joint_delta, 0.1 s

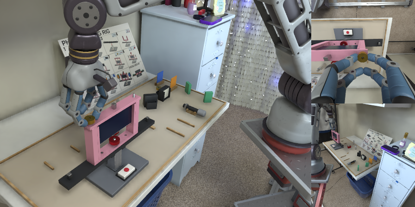R joints 0 35 77 -5 64 -36, 933 -15 1069, 6 -7 -100, 78 63 0, 18, tips 19 -18 147, 18 16 146, -18 6 142, -18 -6 142. Torso joints 420. Base. Camera 940 519 1429, -28 -80 -52, -96 28 7

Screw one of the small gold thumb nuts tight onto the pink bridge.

R497505491485532799485t500516494i500481492m500492497r500508496 B500500500
